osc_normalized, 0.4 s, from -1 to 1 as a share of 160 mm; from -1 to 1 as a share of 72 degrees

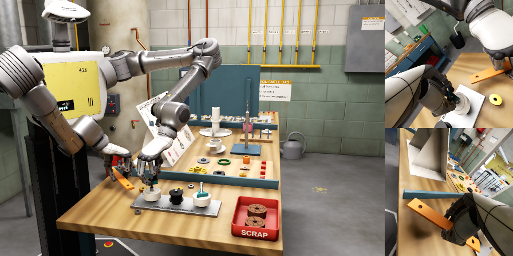R 350 39 829, 0 0 -100, 23 97 0, 23, tips 15 30 134, 26 69 135, 7 70 135, -11 47 60. L 525 53 870, 0 0 -100, -6 100 0, 19, tips 16 -33 134, 26 -69 135, 7 -68 135, -11 -46 61. Base. Camera 1366 -557 1324, -70 67 -26, 69 72 -1

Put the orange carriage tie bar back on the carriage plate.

[0.000, 0.000, 0.000, 0.000, 0.000, 0.000, 0.84, 0.000, 0.000, 0.000, 0.000, 0.000, 0.000, 0.000, 0.000, 0.000, 0.000, 0.000, 0.000, 0.001, 0.002, -0.149, 0.000, 0.000, 0.000, 0.92, 0.000, 0.000, 0.000, 0.000, 0.000, 0.000, 0.000, 0.000, 0.000, 0.000, 0.000, 0.000, 0.000, 0.000, 0.000]
